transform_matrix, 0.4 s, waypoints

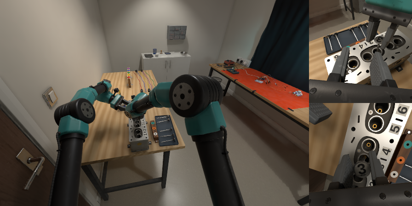R 673 119 178, 33 28 -90, 60 -80 -2, 31. L 740 185 214, -27 -90 -33, -91 35 -23, 40. Camera 58 -1 737, 81 -1 -59, -1 -100 0
right matrix: 0.727 0.600 0.335 0.673 0.533 -0.800 0.276 0.119 0.433 -0.022 -0.901 0.178; gripper: 0.031
left matrix: -0.324 -0.907 -0.269 0.740 -0.240 0.354 -0.904 0.185 0.915 -0.229 -0.333 0.214; gripper: 0.040

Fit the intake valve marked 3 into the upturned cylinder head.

right matrix: 0.727 0.600 0.335 0.673 0.534 -0.800 0.274 0.119 0.433 -0.020 -0.901 0.166; gripper: 0.001
left matrix: -0.323 -0.908 -0.269 0.740 -0.241 0.353 -0.904 0.184 0.915 -0.227 -0.333 0.214
